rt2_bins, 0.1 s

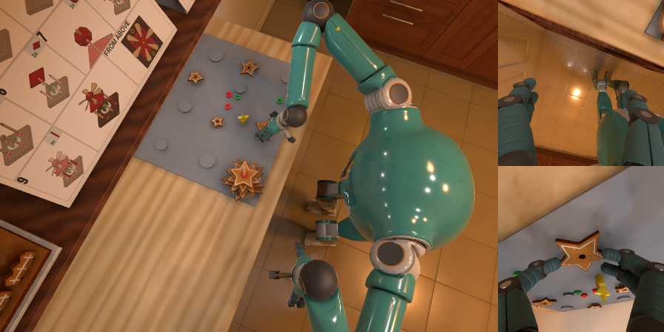R 426 -216 31, 31 -22 -93, 65 76 4, 56, tips 0 -37 135, 12 36 136, -12 36 136. L 325 296 229, 1 1 -100, 0 -100 -1, 126, tips 0 75 145, 12 -74 147, -12 -74 147. Base. Camera 468 273 1058, 1 -31 -95, -100 -10 2

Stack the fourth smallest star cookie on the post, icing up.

0 128 128 124 128 128 128 143 128 128 128 128 128 128 128 128 128 128 128 128 128 128 128 0 128 128 128 128 128 128 128 128 128 128 128 128
